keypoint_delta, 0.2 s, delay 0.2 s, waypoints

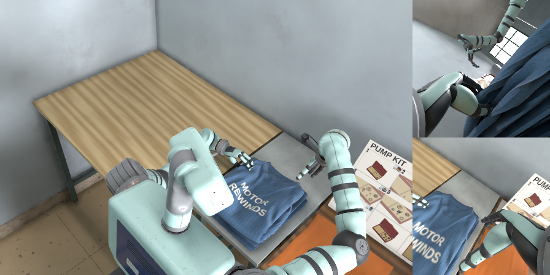R 373 931 804, -49 86 -11, 66 45 60, 81, tips 13 -11 103, 18 89 104, 3 90 106. L 212 1101 973, 63 64 -43, -53 77 37, 21, tips 13 -22 105, 18 -55 105, 3 -56 105. Base. Camera 1174, 3 69 72, 100 -5 0

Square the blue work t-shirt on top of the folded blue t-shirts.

R499499500505504502499499498t500500500i500499501m500500500 L497501502511485493490517508t501485496i500510497m500506498 B500500500
